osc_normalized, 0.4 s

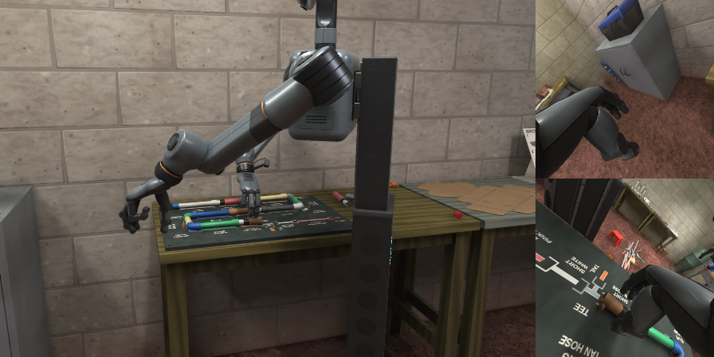R 315 -104 63, 4 2 -100, -49 87 0, 48, tips 17 14 123, 26 78 125, 6 77 124, -13 41 62. L 386 456 183, 0 1 -100, -99 -14 0, 56, tips 16 -11 123, 27 -83 124, 6 -83 124, -13 -40 67. Base. Camera -176 1362 543, 27 -93 -23, -96 -28 0

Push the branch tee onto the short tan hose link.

[-0.321, -0.473, 0.069, -0.005, 0.015, 0.219, -0.17, 0.000, 0.015, -0.001, -0.003, -0.007, -0.003, 0.000, 0.000, 0.000, 0.001, -0.005, 0.024, 0.000, 0.000, 0.000, 0.000, 0.000, 0.000, -0.17, 0.000, 0.000, 0.000, 0.000, 0.000, 0.000, 0.000, 0.000, 0.000, 0.000, 0.000, 0.000, 0.000, 0.000, 0.000]
